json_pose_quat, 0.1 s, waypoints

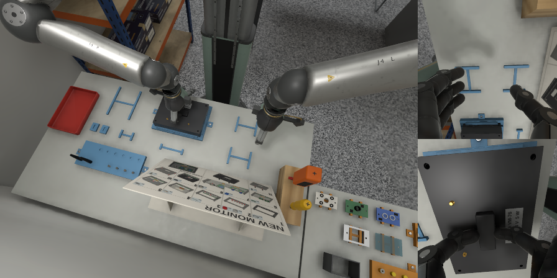R 302 -90 52, -2 4 -100, -100 0 2, 18, tips 0 -20 128, 23 104 128, 0 16 130, -23 104 128. L 330 226 129, -1 0 -100, 99 -11 -1, 69, tips 0 44 145, 23 -43 147, 0 -43 147, -23 -43 147. Base. Camera 642 134 789, -33 -11 -94, -27 96 -2
{"right": {"position": [0.302, -0.090, 0.052], "rotation": [0.005, -0.705, 0.708, 0.021], "gripper": 0.018, "thumb": [0.000, -0.020, 0.128], "index": [0.023, 0.104, 0.128], "middle": [0.000, 0.016, 0.130], "ring": [-0.023, 0.104, 0.128]}, "left": {"position": [0.330, 0.226, 0.129], "rotation": [0.004, -0.744, -0.668, 0.002], "gripper": 0.069, "thumb": [0.000, 0.044, 0.145], "index": [0.023, -0.043, 0.147], "middle": [0.000, -0.043, 0.147], "ring": [-0.023, -0.043, 0.147]}, "base": [0.000, 0.000, 0.000]}

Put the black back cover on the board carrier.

{"right": {"position": [0.302, -0.090, 0.051], "gripper": 0.023, "thumb": [0.000, -0.021, 0.128], "index": [0.023, 0.103, 0.128], "middle": [0.000, 0.019, 0.131]}, "left": {"rotation": [0.002, -0.744, -0.669, 0.001]}}
